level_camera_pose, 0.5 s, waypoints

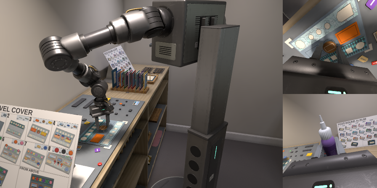R 76 253 1612, -97 14 19, 19 0 98, 32. L -202 563 937, 0 100 0, -87 0 -49, 43. Base. Camera 1467, 0 38 93, 100 0 0
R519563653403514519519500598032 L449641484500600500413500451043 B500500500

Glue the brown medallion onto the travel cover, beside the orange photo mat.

R519563653403514519519500598000 L450646484500600500412500452040
